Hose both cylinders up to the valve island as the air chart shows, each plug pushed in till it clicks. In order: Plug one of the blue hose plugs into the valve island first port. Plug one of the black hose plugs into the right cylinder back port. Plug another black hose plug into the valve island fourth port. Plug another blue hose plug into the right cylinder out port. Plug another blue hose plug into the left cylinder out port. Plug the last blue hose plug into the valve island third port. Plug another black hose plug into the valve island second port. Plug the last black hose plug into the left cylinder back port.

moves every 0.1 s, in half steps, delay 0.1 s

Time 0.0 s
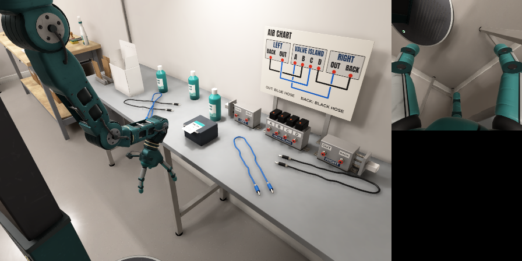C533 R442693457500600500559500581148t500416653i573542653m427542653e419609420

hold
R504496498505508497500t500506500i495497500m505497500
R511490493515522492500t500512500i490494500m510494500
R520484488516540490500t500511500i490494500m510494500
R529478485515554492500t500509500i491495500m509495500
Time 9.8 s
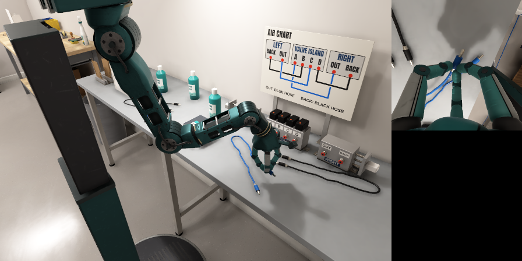C533 R551662429505599487410498456005t500482652i507504650m495503648e469623430

R499494560498436504500t500529483i473484476m523487479
R500494558499436502500t500532480i470483472m526485475
R500492558499436502500t500533479i468482470m528484473
R499492560498436504500
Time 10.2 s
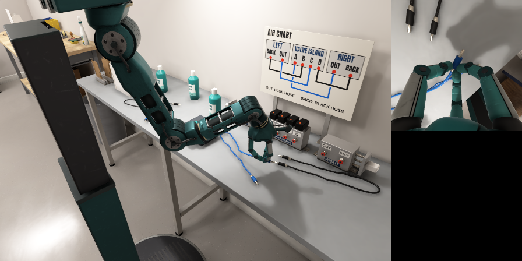C533 R551660441509599488440496420005t500483652i507504650m495503648e472622431

R499492560498436504500
R499492560499436502500
R499492560498438499500
R500492558497438501500
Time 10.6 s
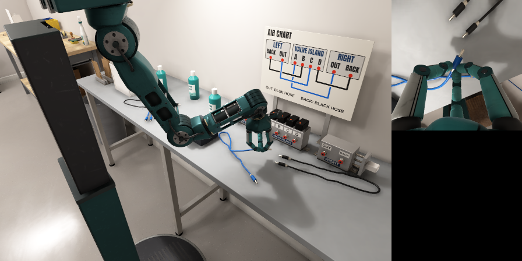C533 R551658456513599492488493401004t500483652i507504650m495503648e479620435

R499492560497436501500
R499492560497436501500
R499492560498436499500
R500494558498438499500
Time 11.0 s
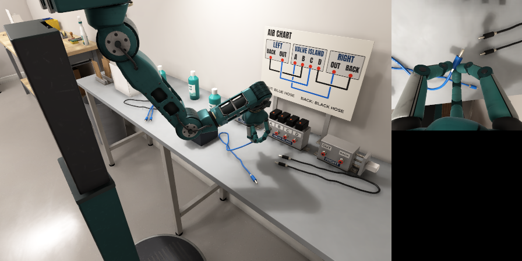C533 R551657469516599496534491407004t500483652i507504650m495503648e485616440

R506504554498448499500
R514514551500460500500
R524528542500476500500t500531481i471483473m525485476
R529534534t500526486i476486480m520489483
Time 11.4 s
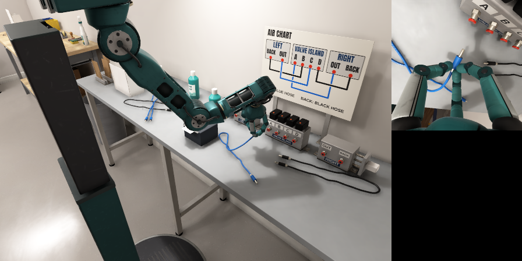C533 R554660479517598500561490421004t500483652i507504650m495503648e492611446

R528526527t500527484i474485478m522487481
R522510520t500530482i471483474m525486477
R513502510t500533479i469482470m528484473
Rt500531481i471483473m525485476
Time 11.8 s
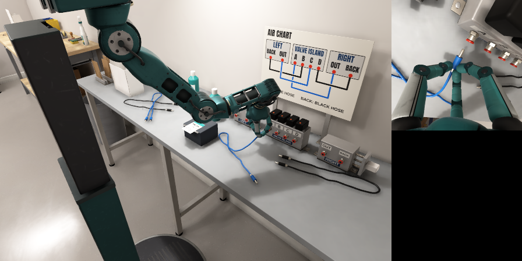C533 R558663484517599500561490421004t500482652i507504650m495503648e496607448

Rt500526486i476486480m520489483
Rt500525487i478487482m519489485
R502500501
R508500506
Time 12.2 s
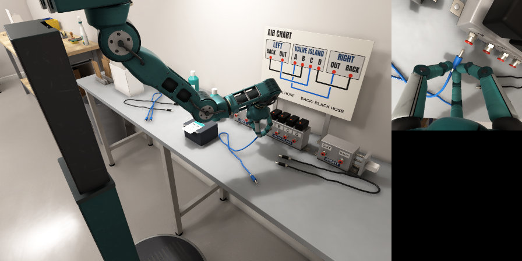C533 R558663484517598500561490421005t500482652i507504650m495503648e497607448

R516498509499502502500
R514496508
R510498506
R508500508
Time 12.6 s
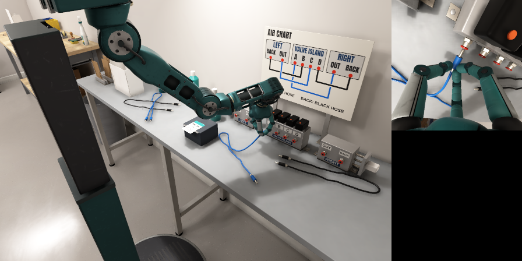C533 R561663485516599500560490421005t500482652i507504650m495503648e499604449

R508498508
hold
Rt500528484i474485478m522487481
Rt500531481i471483474m525485477
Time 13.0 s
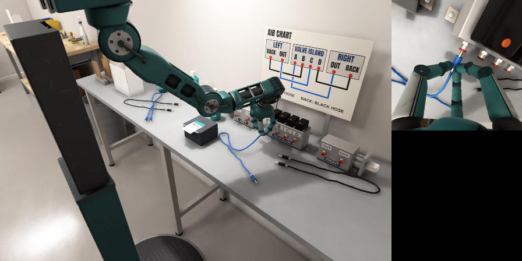C533 R562663486516599500560490421005t500482652i507504650m495503648e501602450

Rt500534478i468482469m528484472
R503498503
R508498508
R513498512
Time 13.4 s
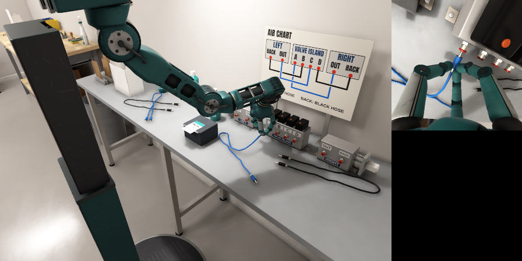C533 R562663486516599500560490421004t500482652i507504650m495503648e501602450

R517496518
R518496518502500496500
R520496519
R521496522504500495500
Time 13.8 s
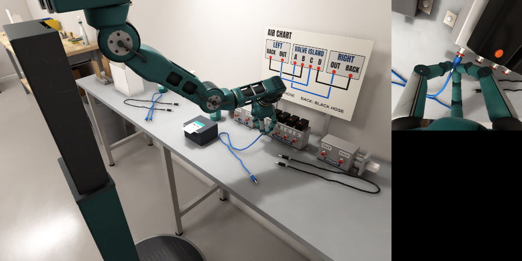C533 R564663487516599499560489421004t500482652i507504650m495503648e503599452

R523494522505500493500
R522494520
hold
R517494518
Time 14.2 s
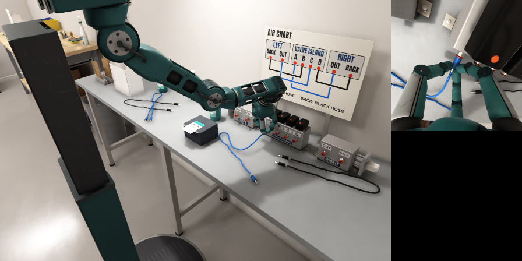C533 R564663488516599499560489421004t500482652i506504650m495503648e504598452

R513494512503500497500
R506496507501500498500
R499498502500500500500
R494498498
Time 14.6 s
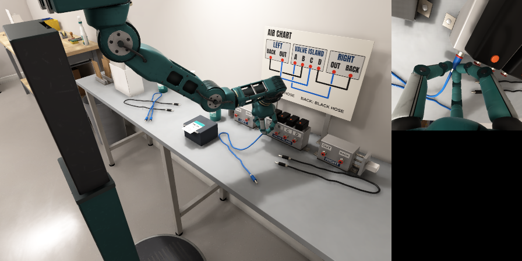C533 R564663488517599499560489421004t500482652i507504650m495503648e504599452

hold
R494498498499500502500
hold
hold
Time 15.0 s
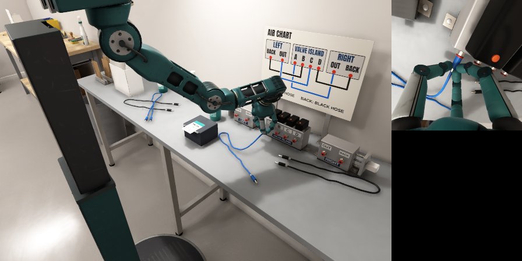C533 R564663488516599499560489421004t500482652i507504650m496503648e503600452

Ri469482470m527484474
Rt500526485i477487480m519489483
Rt500510495i495497495m502499497
Rt500499500i509505502m488507504
Rt500497500i512507502m486508504
Ri512507503m485509505
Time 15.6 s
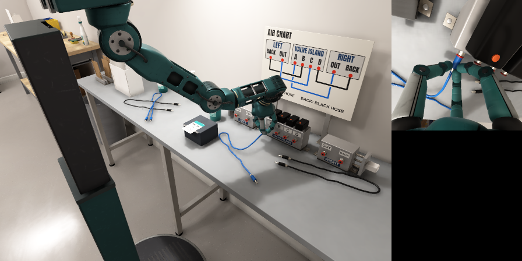C533 R564663488516599499560489421011t500481652i510506650m491505649e503600452

Rm492505502
Ri502501501m498501501
hold
Ri498499500
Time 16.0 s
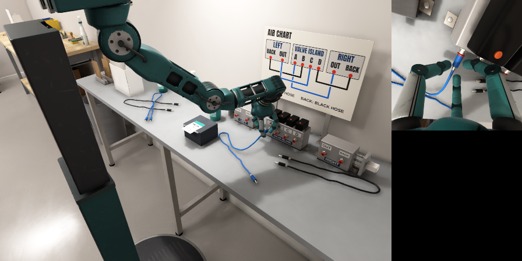C533 R564663487516599499560489421028t500479652i520511653m480511653e503600452

hold
R500498500
R498494499t500497501i502501500m498501500
R492480494t500495501i505503500m496502500
R484464487t500495500
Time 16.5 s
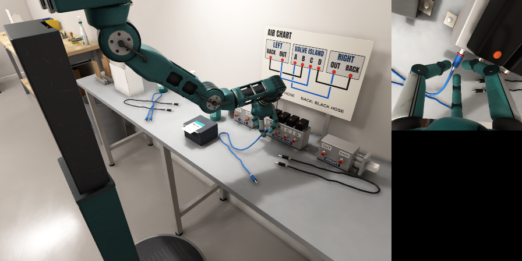C533 R564662487516599499560489421026t500479652i518511653m481511653e503600452

R475450477
R470448473
R480466481
hold
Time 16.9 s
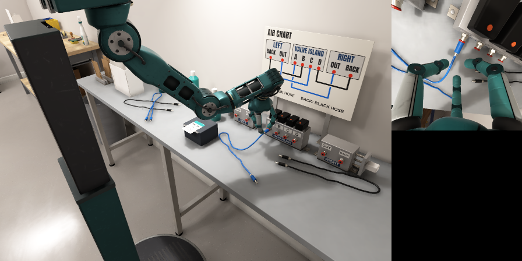C533 R559653483516599499560489421036t500474652i523513653m478513653e498605449

hold
hold
hold
hold
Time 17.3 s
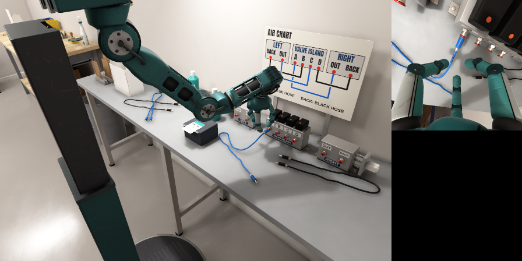C533 R558652482516599499560489421036t500474652i523513653m478513653e498605448

R473492502507500494500
R442484504512502487500
R408478508518504483500
R388472510522502483500
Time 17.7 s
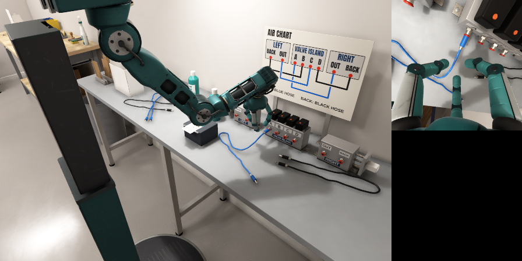C533 R553650483520598503559490420036t500474652i523513653m478513653e492611447

R375474514523496486500
R372478517521490491500
R372484521519482495500
R373488525516476498500
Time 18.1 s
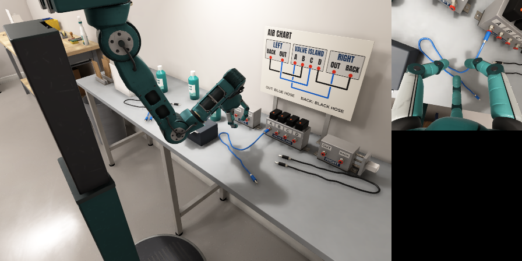C533 R529645486530594518560496420036t500474652i523513653m478513653e469623440

R374494528512472498500
R373498530509468499500
R372500532508462501500
R372500532507458503500
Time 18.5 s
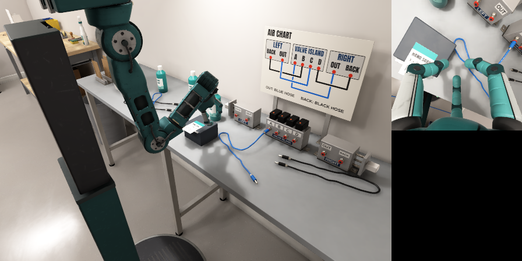C533 R503643492527591532574501433036t500474652i523513653m478513653e452626434

R375502531506456502500
R377502531506454502500
R376504529504450502500
R373508524501448503500
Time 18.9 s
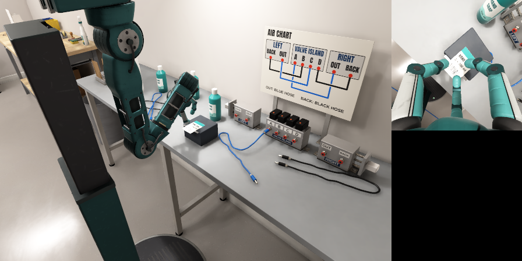C533 R476643499516589542591504459036t500474652i523513653m478513653e442627429

R375516515499446502500
R376526507496444500500
R379538495494442498500
R382548486493442497500
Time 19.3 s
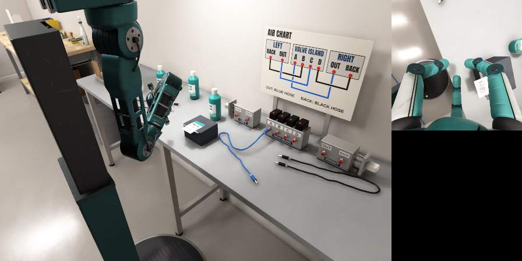C533 R450646502499590544600503495036t500474652i523513653m478513653e441627425

R392552479492444499500
R405550478492448499500
R426542480491458501500
R450530486493470501500
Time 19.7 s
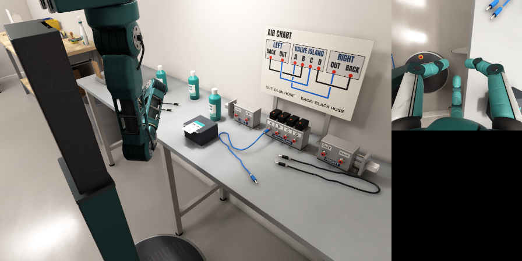C533 R425658498485593535593501537036t500474652i523513653m478513653e444627423

R473516493497484501500
hold
hold
hold
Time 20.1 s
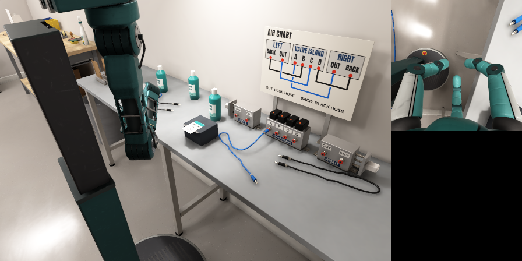C533 R420661497482593531589502546036t500474652i523513653m478513653e444627424

B500500498
B498500490
B496500479
B493500468
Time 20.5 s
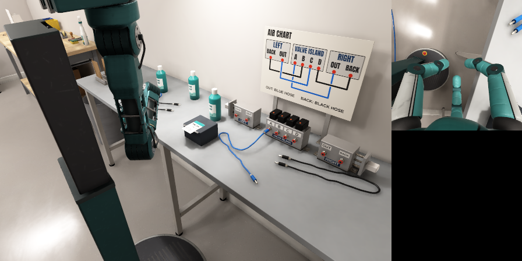C533 R420661497482593531589502546036t500474652i523513653m478513653e444627424

R501498498 B492500458
B490500448
B488501439
B486501432
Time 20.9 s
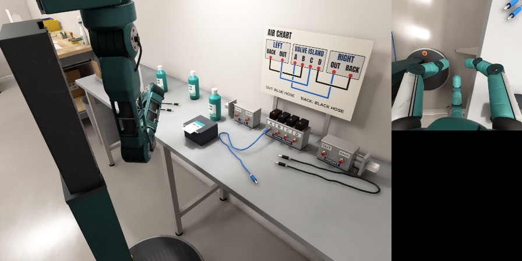C533 R427660495486593533594502535036t500474652i523513653m478513653e442627420

R500500500 B486501427
B485501423
B484501418
B483501417
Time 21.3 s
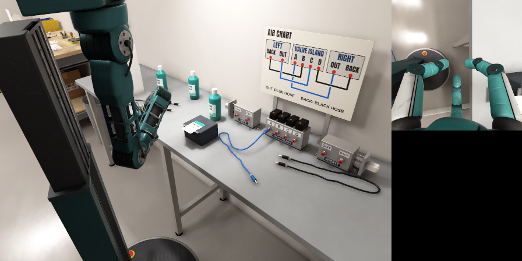C533 R438660491493593535599502515036t500474652i523513653m478513653e436627414

B484501417
B484501419
B485501422
B485501427
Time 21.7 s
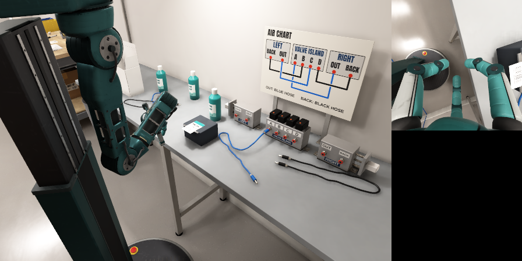C533 R450660482502593536599502488036t500474652i523513653m478513653e427627408

B487501432
B488501440
B490501449
B492501459
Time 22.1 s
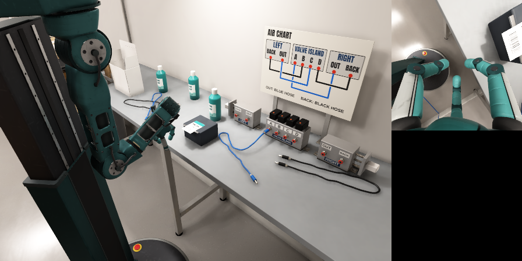C533 R456660475509593535596502471036t500474652i523513653m478513653e422627406

B494501469
B496500479
B498500490
R499500503 B502500496
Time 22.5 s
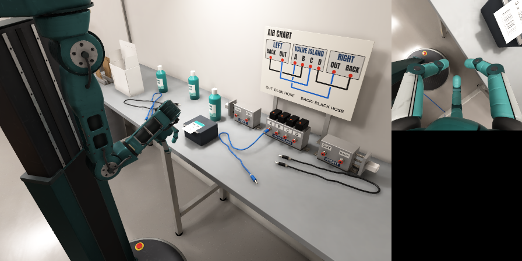C533 R459660470512593534592502462036t500474652i523513653m478513653e419627405

B510500496
B519500491
B528500486
R507502496 B536500481
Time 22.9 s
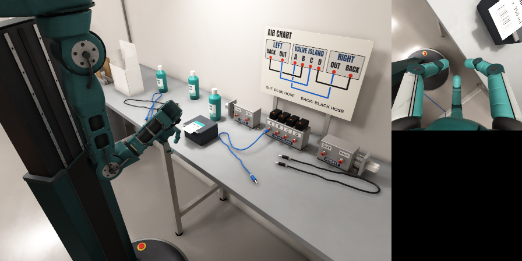C533 R464660468513593534592502460036t500474652i523513653m478513653e425627403

B544499477
B551499473
B557499471
B562498469
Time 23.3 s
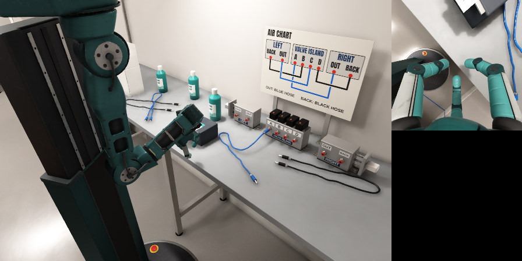C533 R483660460515593533589502455036t500474652i523513653m478513653e438627398

B566498465
R503500498 B570498465
B572498465
B573498463
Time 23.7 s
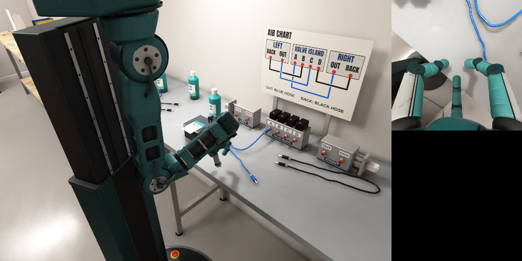C533 R514660444518593531584502446036t500474652i523513653m478513653e463627387

B573497463
B572497463
B569498466
B566498469
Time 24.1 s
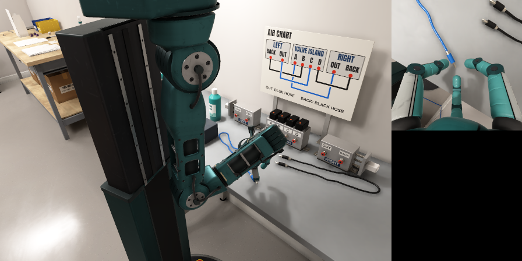C533 R549661420521593529577502436036t500474652i523513653m478513653e494627367

B563498469
B557498471
B551499475
B543499480
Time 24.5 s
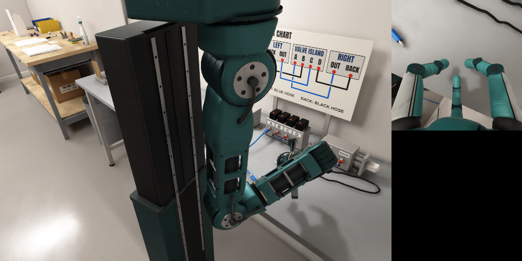C533 R571661401523593527572502431036t500474652i523513653m478513653e509627356

B536499483
B528499486
B519500491
B510500496
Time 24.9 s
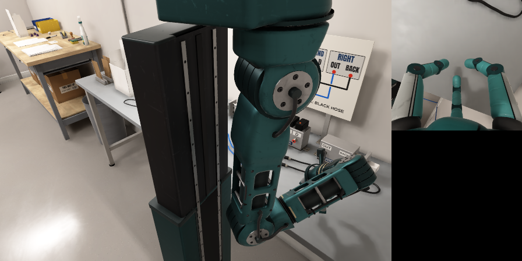C533 R586661387525593526568502426036t500474652i523513653m478513653e522627345

hold
R496498505
hold
hold
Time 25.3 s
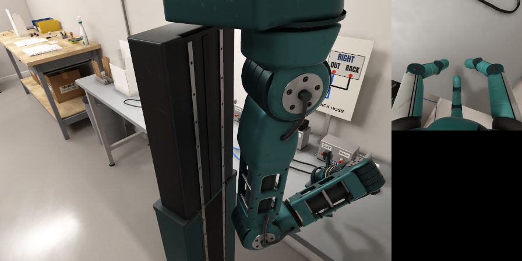C533 R587660386525593526567502426036t500474652i523513653m478513653e523627344

hold
E501500
E513500
E536501
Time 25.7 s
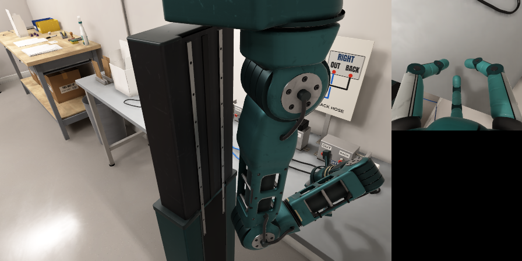C533 R587660386525593526567502426036t500474652i523513653m478513653e523627344

E566502
E597503
E624504
E646505
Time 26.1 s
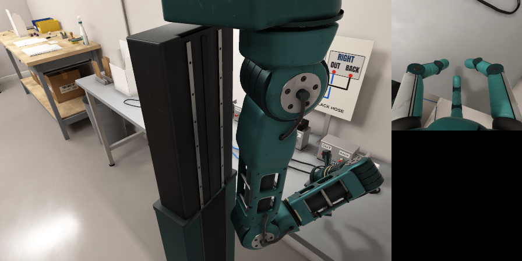C533 R587660386525593526567502426036t500474652i523513653m478513653e523627344

E661506
E667506
E665505
E655505
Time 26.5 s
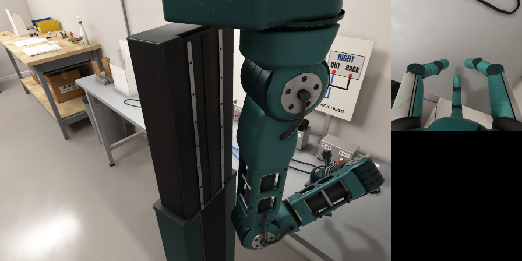C533 R587660386525593526567502426036t500474652i523513653m478513653e523627344

E637504
E612504
E581503
E548502
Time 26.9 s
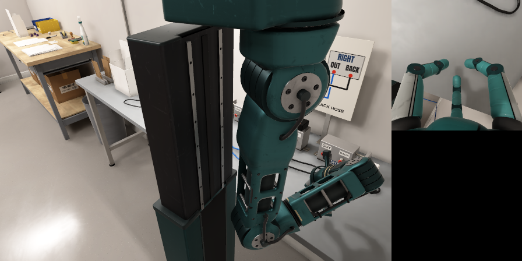C533 R587660386525593526567502426036t500474652i523513653m478513653e523627344

hold
hold
hold
hold
